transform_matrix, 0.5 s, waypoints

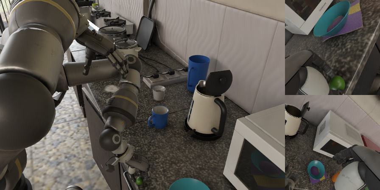R 432 6 1288, 0 0 -100, 100 0 0, 81, tips 13 -10 103, 18 89 104, 3 90 105, -11 90 102, -24 88 86. L 516 20 852, 0 0 -100, -100 3 0, 14, tips 13 -19 104, 13 -55 105, 6 -36 61, -8 -34 54, -18 -33 49. Camera 536 -542 1563, -1 85 -53, 100 1 -1
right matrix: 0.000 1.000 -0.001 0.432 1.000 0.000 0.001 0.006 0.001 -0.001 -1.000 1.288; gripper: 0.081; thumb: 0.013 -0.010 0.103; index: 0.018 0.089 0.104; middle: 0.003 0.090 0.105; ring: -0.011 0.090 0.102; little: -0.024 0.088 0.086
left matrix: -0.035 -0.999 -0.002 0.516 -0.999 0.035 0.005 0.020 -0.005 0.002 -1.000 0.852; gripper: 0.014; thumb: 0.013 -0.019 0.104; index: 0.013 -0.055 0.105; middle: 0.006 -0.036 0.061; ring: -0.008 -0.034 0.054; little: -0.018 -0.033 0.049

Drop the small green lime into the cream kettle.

left matrix: -0.025 -1.000 -0.002 0.538 -1.000 0.025 0.005 0.047 -0.005 0.002 -1.000 0.921; gripper: 0.000; thumb: 0.014 -0.032 0.102; index: 0.015 -0.043 0.102; middle: 0.006 -0.036 0.056; ring: -0.008 -0.034 0.051; little: -0.017 -0.033 0.046
